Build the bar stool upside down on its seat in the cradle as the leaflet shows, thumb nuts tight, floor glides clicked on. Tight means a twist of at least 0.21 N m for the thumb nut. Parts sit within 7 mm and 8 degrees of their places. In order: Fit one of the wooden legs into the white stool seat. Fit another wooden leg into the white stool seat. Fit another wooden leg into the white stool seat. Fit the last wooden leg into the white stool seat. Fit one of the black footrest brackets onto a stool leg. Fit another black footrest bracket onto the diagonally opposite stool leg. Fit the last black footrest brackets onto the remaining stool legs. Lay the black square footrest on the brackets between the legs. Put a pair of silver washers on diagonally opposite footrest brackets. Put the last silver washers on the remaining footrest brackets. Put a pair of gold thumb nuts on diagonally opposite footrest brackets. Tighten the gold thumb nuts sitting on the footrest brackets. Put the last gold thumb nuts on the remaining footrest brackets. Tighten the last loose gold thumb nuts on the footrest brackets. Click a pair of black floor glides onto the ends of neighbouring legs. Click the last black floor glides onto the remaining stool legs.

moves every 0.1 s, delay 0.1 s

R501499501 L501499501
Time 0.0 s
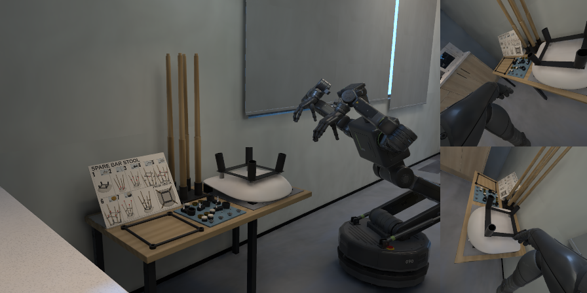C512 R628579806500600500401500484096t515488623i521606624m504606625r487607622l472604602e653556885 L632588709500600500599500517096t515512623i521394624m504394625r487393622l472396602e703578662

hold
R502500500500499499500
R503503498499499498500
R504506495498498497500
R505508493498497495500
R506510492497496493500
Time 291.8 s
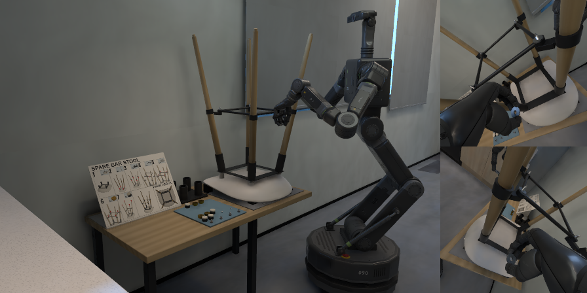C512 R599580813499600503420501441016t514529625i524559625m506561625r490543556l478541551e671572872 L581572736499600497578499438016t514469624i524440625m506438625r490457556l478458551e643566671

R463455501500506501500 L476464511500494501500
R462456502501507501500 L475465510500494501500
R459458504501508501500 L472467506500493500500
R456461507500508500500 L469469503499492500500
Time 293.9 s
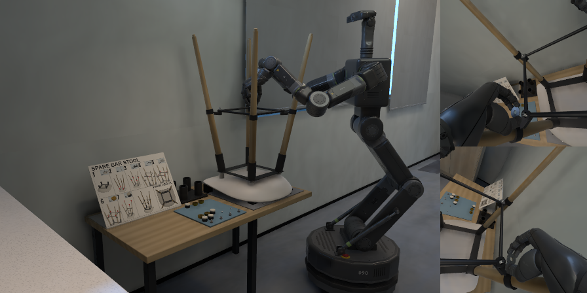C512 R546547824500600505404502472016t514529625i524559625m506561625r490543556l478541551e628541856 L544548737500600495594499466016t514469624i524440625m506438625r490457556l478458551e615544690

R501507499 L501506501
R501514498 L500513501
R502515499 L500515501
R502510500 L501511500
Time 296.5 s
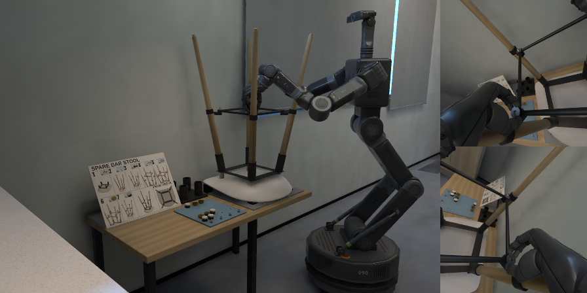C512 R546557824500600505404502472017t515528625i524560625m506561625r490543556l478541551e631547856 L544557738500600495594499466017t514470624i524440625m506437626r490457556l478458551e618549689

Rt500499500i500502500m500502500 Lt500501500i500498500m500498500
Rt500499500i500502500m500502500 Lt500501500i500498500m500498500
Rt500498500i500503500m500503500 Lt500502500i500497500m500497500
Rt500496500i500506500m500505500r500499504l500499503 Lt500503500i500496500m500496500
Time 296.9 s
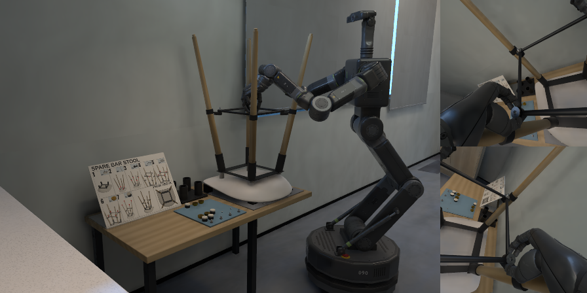C512 R546557824500600505404502472022t514526625i524562625m506564626r490543556l478541551e631547856 L544557738500600495594499466021t514472624i524437625m506435626r490457556l478458551e618549689

Rt501499500 Li500496500r500501502l500501501
Rr500498507l501498506 Lt501501500i500497500r500502504l500502504
Rl501499504 Lr500501503l501503504
R501495499r500501503l500500503 L501494500i500499500m501500499r500501506l501501505
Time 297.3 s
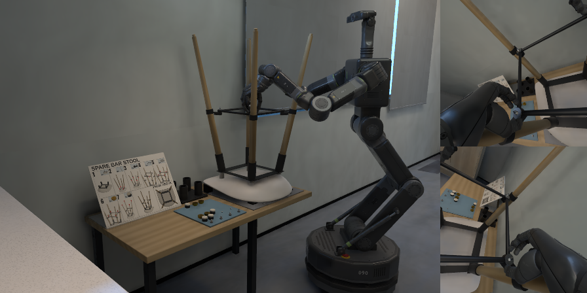C512 R546557824500600505404502472028t515525625i524567625m506568626r490541562l478539556e631547856 L544557738500600495594499466028t514475624i524433625m506431626r490459559l478460554e618549689

R501487499r500500502l500500502 L501487500
R501481500r500500502 L501481500r500501505l500500503
R502479500 L501480500r500500502
R502483500r500499501l501500501 L501483500r500500502l500500502
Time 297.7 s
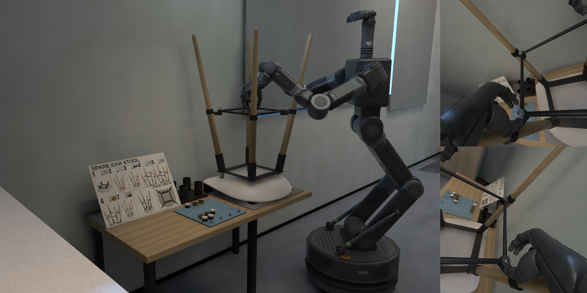C512 R546552824500600505404502472028t515525625i524568625m506568626r490541565l478539558e630545856 L544552738500600495594499466028t515475624i524432625m507431625r490460565l478461558e617547690

L501491500
hold
L501499500
hold
R503497500499500500500t500499500i499502500m500502500 L502498500t500503500i500497500m500497500
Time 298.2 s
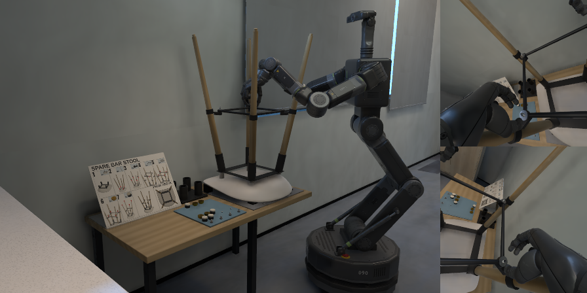C512 R546549823500600505404502472028t515525625i524568625m506568626r490540566l479539559e629542855 L543549738500600495594499466028t515475624i524432625m507431625r490460566l478461560e615545691

R514492497498497502500t500496500i499505500m500505500 L507493502501499500500t500505500i500495500m500496500
R527488494496494504500i500505500 L513488503501498501500
R540495493495493505500 L521484505501497502500
R548508494494493505500 L526485506501496502500
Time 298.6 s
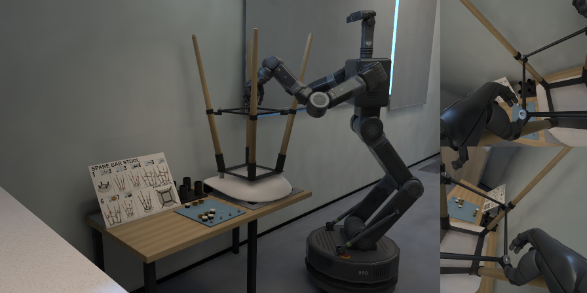C512 R553546822496600501406497467036t515521625i524572625m506573626r490540566l479539559e631545858 L546546739499600496594500467037t515479624i524427625m507428625r490460566l478461560e615545690

R550522497495494504500 L529491505501495501500
R548531500496495502500 L529500503501494501500
R545538501496496501500 L529510501501494501500
R542540502497496501500 L528518499500495500500
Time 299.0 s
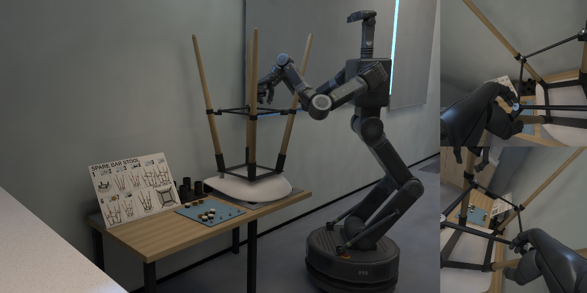C512 R572555820491599495409489460037t515521625i524573625m506573626r490540566l479539559e645558866 L558544740497600498597503474037t515479624i524427625m507427625r490460566l478461560e617548689

R540542503497497500500e551529512 L526523496500496499500
R539542503498498500500e552525510 L523526495500496499500
R539543502498498500500e554521509 L520528495501496500500
R539543501 L519529495500496500500
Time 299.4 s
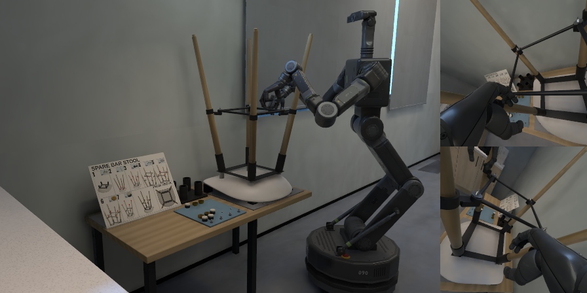C512 R588573821490599491410487457037t515521625i524573625m506573626r490540566l479539559e666570871 L568554739497600498598503481037t515479624i524427625m507427625r490460566l478461560e624556685

R539543500499499500500 L519530495500496499500
R539542498 L519530496500496499500
R539541497 L519530497501496500500
R539541495500499500500 L519529498501496500500
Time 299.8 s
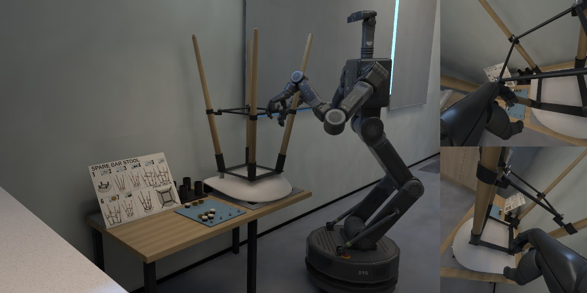C512 R604590821490599489411486457037t515521625i524573625m506573626r490540566l479539559e689576874 L575566737497600498599502486037t515479624i524427625m507427625r490460566l478461560e633564681

R540542493 L519530498500496499500
R540541491500500500500 L518530499500496500500
R540540489501501500500 L517530500500496500500
R539538488502501501500e549500481 L517528501501496500500
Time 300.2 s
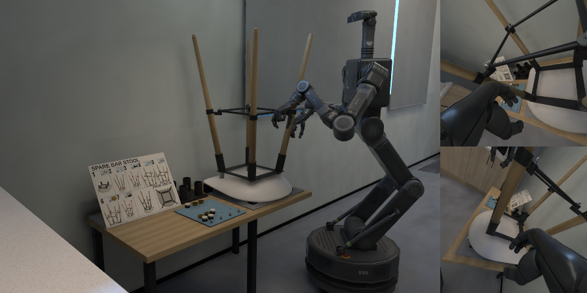C512 R620607818489599489411486456037t515521625i524573625m506573626r490540566l479539559e711576873 L583579737497600499600503492037t515479624i524427625m507427625r490460566l478461560e642571678

R535534488502501501500e543499479 L514524501501496500500
R528527489 L510519501
R515515493501501500500 L505510501
R505506497
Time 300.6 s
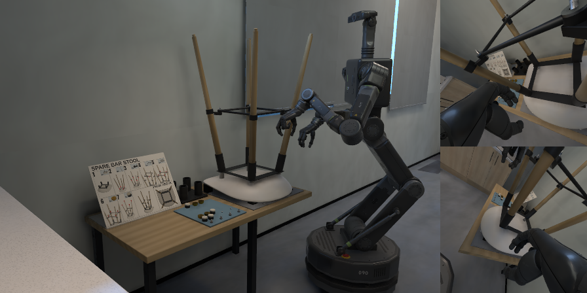C512 R633620813488599491411485457037t515521625i524573625m506573626r490540566l479539559e728575865 L588588737497600500600503496037t515480624i524427625m507427625r490460566l478461560e650575676

hold
hold
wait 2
L499500500
R498500500 L498501500
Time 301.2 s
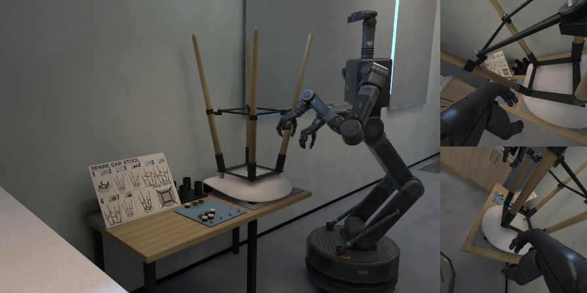C512 R634621813488599492411486457037t515521625i524573625m506573626r490540566l479539559e730576864 L588588737497600500600503496037t515480624i524427625m507427625r490460566l478461560e651575676

R497501500 L497501500
hold
R499500500
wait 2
B500501499
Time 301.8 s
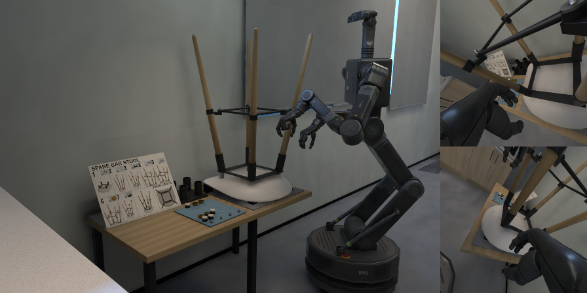C512 R633621813488599492411486457037t515521625i524573625m506573626r490540566l479539559e729576864 L588588737497600500600503496037t515480624i524427625m507427625r490460566l478461560e651575676

B501505497
B503512494
B504519490
B506526487
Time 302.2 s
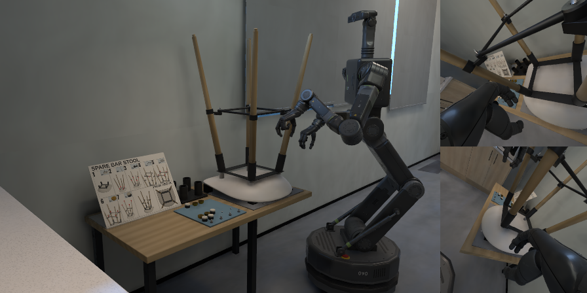C512 R633621812488599492410485459037t515521625i524573625m506573626r490540566l479539559e729576862 L587588737497600499600503495037t515480624i524427625m507427625r490460566l478461560e649575675

B507532483
R499499499 B508539480
B510544477
B512549474
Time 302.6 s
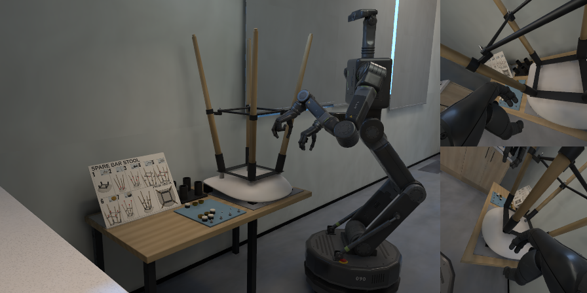C512 R631621800488599492408486463037t515521625i524573625m506573626r490540566l479539559e729576847 L580588727497600500599503490037t515480624i524427625m507427625r490460566l478461560e641575664

B512553472
B513558470
B515561468
B516564466
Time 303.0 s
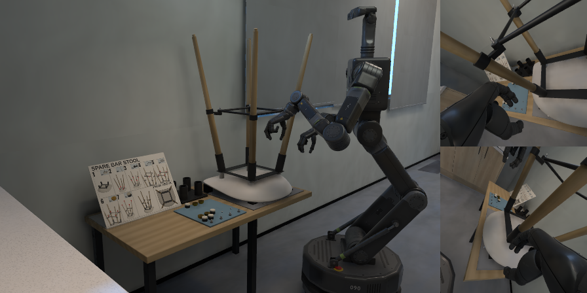C512 R626621783487599493405486471037t515521625i524573625m506573626r490540566l479539559e728576822 L569588715497600500598503481037t515480624i524427625m507427625r490460566l478461560e625575647

B516567465
B516568464
B517570463
B517570463
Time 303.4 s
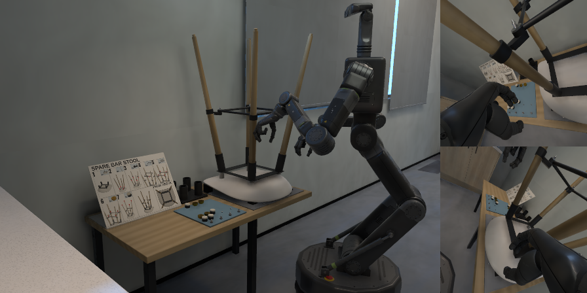C512 R617621763486599495403486481037t515521625i524573625m506573626r490540566l479539559e723576792 L554588701497600500596503471037t515480624i524427625m507427625r490460566l478461560e602575628

B517569463
B516568464
B516567465
B515565466
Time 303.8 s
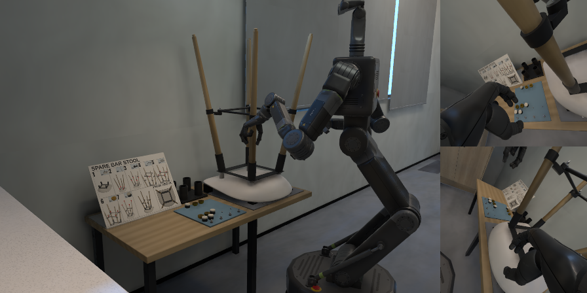C512 R606621743486599497401486492037t515521625i524573625m506573626r490540566l479539559e715576760 L537588688497600501592503461037t515480624i524427625m507427625r490460566l478461560e577575611

B515561467
B514557469
B513555471
B511549475
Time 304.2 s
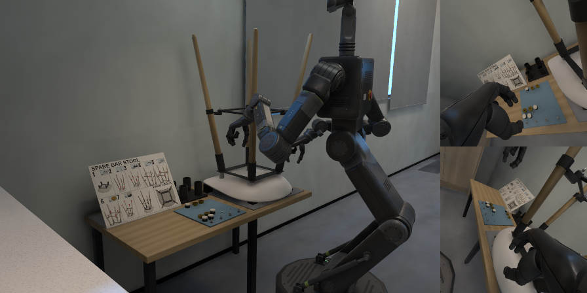C512 R595621726486599498401486502037t515521625i524573625m506573626r490540566l479539559e705576732 L520588678498600501588503452037t515480624i524427625m507427625r490460566l478461560e553575597

B510544477
B509539479
B507534482
B505526486
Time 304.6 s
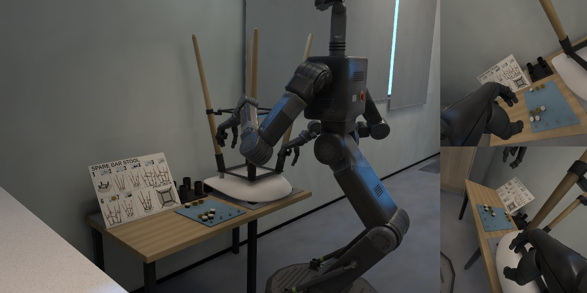C512 R586621715486599499401486508037t515521625i524573625m506573626r490540566l479539559e696576713 L509588673498600501584503446037t515480624i524427625m507427625r490460566l478461560e534575589

B504520490
B503513493
B502507497
B502505498
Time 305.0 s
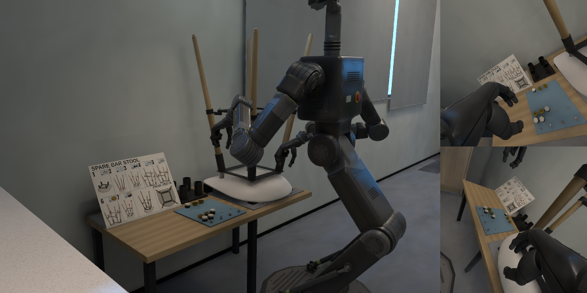C512 R582621711486599499402486511037t515521625i524573625m506573626r490540566l479539559e691576704 L504588670498600501583503444037t515480624i524427625m507427625r490460566l478461560e525575586

B506512495
B512523490
L495501498500499499500 B518534485
B524544481
